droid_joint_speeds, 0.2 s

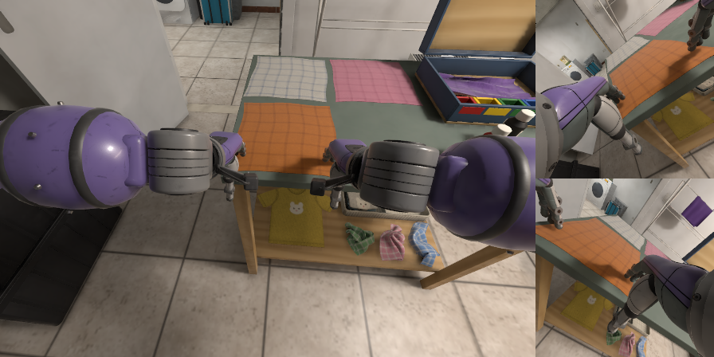R joints 102 48 -86 132 26 -83 83, 492 -100 19, 15 1 -99, 99 6 15, 94, tips 15 -8 124, 21 101 125, 4 101 125, -12 102 122. L joints 108 49 -93 132 27 -81 87, 493 103 19, 15 -1 -99, -99 5 -15, 94, tips 15 8 124, 21 -101 125, 4 -101 126, -13 -101 122. Torso joints 320. Base. Head 5 52. Camera 190 7 394, 61 5 -79, 9 -100 0

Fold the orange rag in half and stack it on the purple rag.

[0.23, -0.09, 0.08, -0.25, 0.71, -0.02, -0.23, 0.01, 0.000, 0.000, 0.000, 0.000, 0.000, 0.000, 0.000, 0.000, 0.000, 0.000, 0.000, 0.000, 0.19, -0.09, 0.15, -0.23, 0.75, -0.02, -0.27, 0.02, 0.000, 0.000, 0.000, 0.000, 0.000, 0.000, 0.000, 0.000, 0.000, 0.000, 0.000, 0.000, -0.004, 0.000, 0.000, 0.00, 0.00, 0.00]
